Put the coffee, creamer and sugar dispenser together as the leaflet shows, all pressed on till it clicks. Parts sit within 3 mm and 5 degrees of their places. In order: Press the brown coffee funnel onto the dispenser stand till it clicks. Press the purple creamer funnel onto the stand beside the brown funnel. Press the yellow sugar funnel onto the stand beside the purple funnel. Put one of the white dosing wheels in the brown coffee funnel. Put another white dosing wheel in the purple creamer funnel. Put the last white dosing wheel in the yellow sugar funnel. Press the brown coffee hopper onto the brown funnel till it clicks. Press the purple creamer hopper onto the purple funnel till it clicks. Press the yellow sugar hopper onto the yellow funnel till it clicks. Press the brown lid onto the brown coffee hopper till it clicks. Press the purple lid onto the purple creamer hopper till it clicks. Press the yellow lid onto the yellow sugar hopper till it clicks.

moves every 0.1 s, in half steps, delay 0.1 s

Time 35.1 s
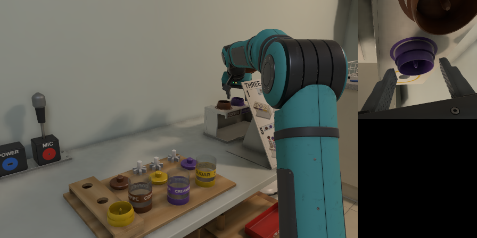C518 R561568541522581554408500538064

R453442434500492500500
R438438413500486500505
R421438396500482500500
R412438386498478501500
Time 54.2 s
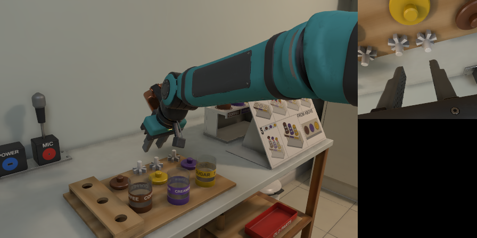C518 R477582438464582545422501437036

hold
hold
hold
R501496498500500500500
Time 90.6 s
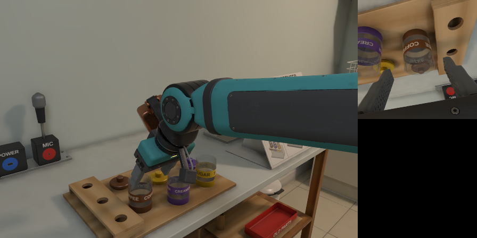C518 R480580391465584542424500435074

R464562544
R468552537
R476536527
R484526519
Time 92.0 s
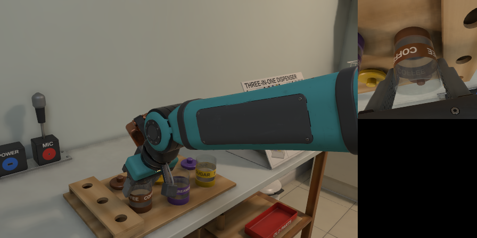C518 R472592400465584542424500435057

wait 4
R500490500
R501478498
R501454498
R502432501
R506414511499502502500
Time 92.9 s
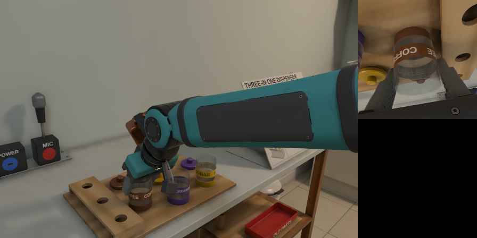C518 R472590400465584542424500435057

R513406527500504500500
R525402557500508500500
R538404585500512500500
R548414612500514500500
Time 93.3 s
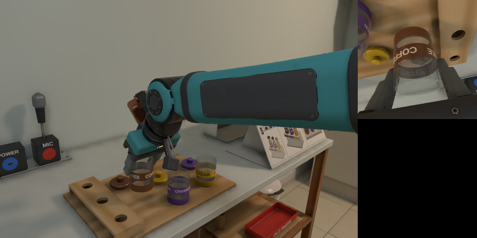C518 R474577403465584542423500436057

R556424629502518501500
R562436640502518501500
R566444643502520501500
R570450645502522501500
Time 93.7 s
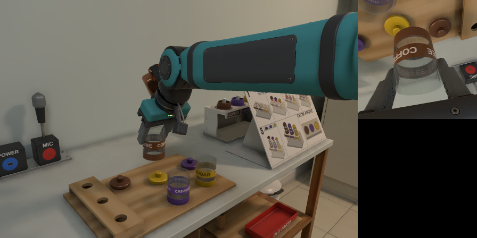C518 R481566421468584544418499442057

R573456646502524499500
R574462647502524499500
R576468646500524498500
R578472647500524498500
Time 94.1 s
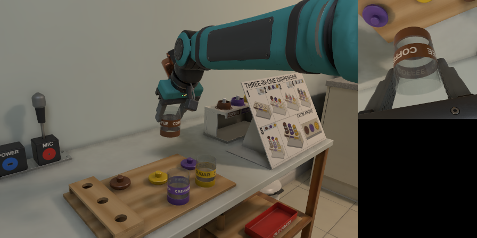C518 R491559443473584548412499452057

R583474645500526498500
R584478644502526500500
R587478644502526500500
R587480642502524500500
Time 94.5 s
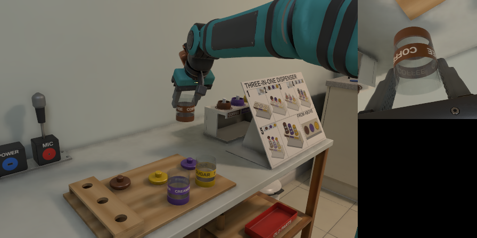C518 R503555465480584550407500463057

R590480641502524498500
R590482638502522498500
R592482636502522498500
R592482633502520500500
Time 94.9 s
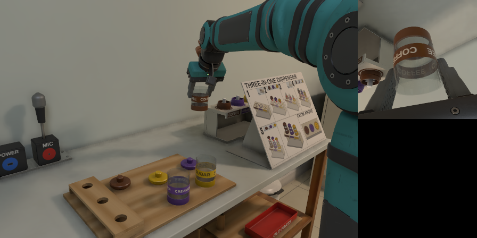C518 R516552486486584552403500475057

R590482631502518500500
R585482622502516500500
R575486608502514500500
R563488591
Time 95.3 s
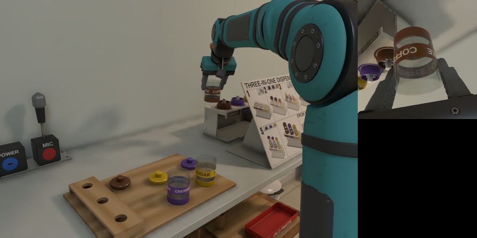C518 R529550506491584554401500484057

R549490572502508500500
R535492552
R524494536500504500500
hold
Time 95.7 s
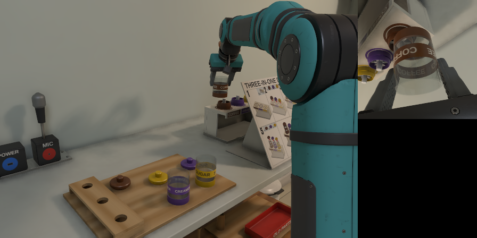C518 R538549519494584554401500489057

R508496508
hold
hold
hold
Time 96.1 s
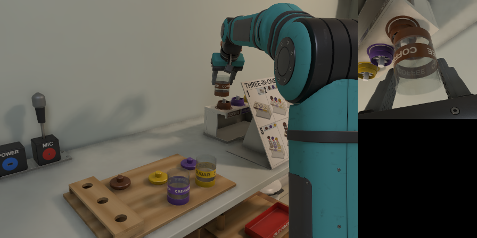C518 R540549522494584554400500490057

hold
hold
R499496496
R499496494
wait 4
